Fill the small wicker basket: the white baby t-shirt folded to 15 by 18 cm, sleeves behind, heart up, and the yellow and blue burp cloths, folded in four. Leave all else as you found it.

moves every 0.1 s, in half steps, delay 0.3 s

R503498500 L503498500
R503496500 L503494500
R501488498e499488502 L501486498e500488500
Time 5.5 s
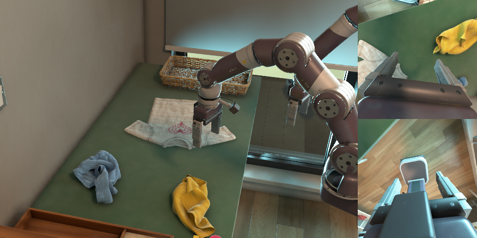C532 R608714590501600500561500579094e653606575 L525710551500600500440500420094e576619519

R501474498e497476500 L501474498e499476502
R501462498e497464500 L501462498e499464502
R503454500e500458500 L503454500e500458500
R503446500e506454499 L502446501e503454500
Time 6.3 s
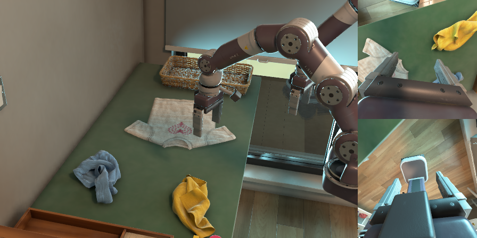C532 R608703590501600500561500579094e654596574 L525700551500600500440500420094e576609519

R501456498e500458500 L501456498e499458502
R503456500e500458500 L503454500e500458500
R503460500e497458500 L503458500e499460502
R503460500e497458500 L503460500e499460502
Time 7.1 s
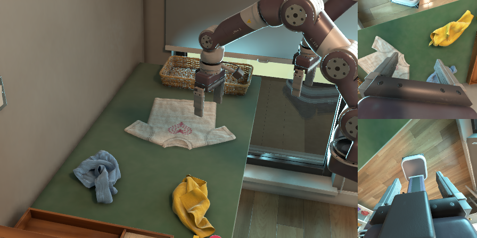C532 R608683590501600500561500579094e654578574 L525680551501600500440500420094e576591519

R501458498e497460500 L503458500e499460502
R503460500e496460502 L503460500e499460502
R503468500e492462504 L503466500e496462502
R503478500e490472503 L501478498e496472502
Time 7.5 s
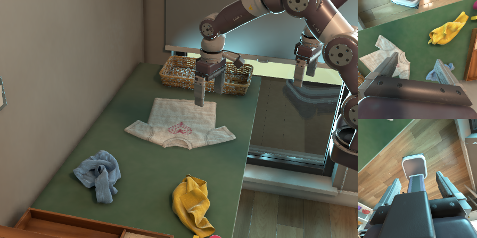C532 R608675590501600500561500579094e654569574 L525671551500600500440500420094e576582519

L501490498
hold
hold
hold
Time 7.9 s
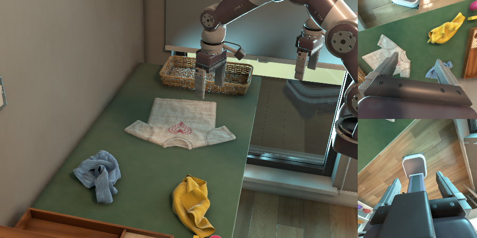C532 R609669590501600500561500579094e653561575 L525665551500600500440500420094e576574519

hold
hold
B504497503
B512492509
B521486516
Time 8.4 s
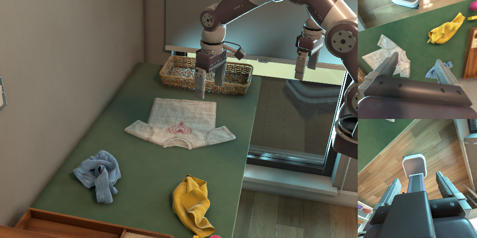C532 R609669590501600500561500579094e653561575 L525665551500600500440500420094e576574519

B530481523
B537476528
B544472533
B549468537
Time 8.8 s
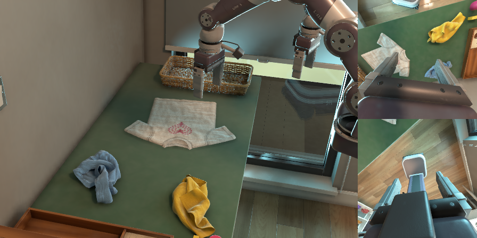C532 R605668593501600500559499581094e650561580 L523665552500600501442501419094e574574522

B554466541
B557465543
B559464544
B558463543
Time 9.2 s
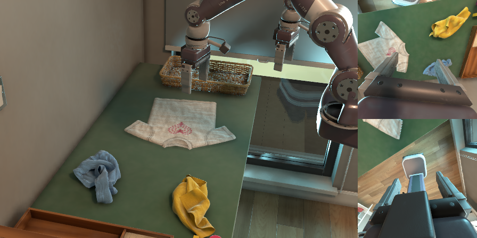C532 R591669608501600500551500586094e637561599 L512665560500600500450500414094e566574534

B556465542
B553467540
B549469537
B543472533
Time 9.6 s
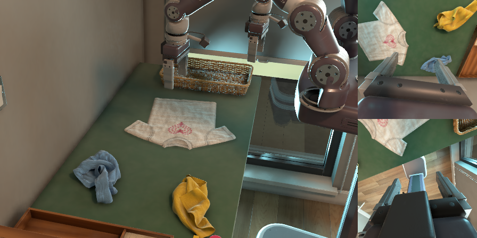C532 R568669626501600500539500592094e615561622 L497665568500600500461500408094e554574549

R502498497 B537476528
B530481523
B521486516
B512492509
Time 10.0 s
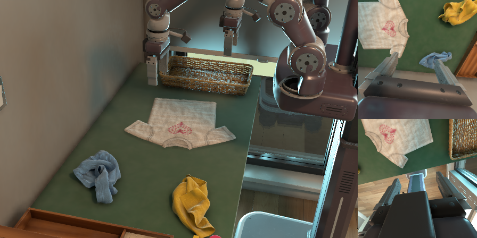C532 R547669639501600500529500596094e595560640 L483665573500600500472500404094e543574560

hold
hold
hold
hold
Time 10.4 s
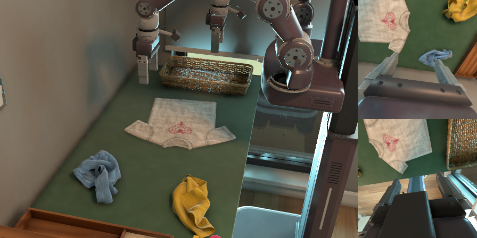C532 R537669644501600500524500597094e585560647 L477665575501600500477500403094e537573565

hold
hold
hold
hold
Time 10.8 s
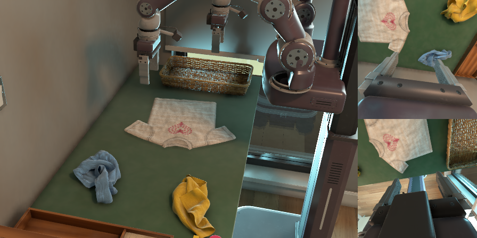C532 R538669643501600500523500597094e585561647 L477665574500600500477500403094e536574565

hold
hold
R494506505500492500500 L502506504500506500500
R485514511500484500495 L504516508500514500495
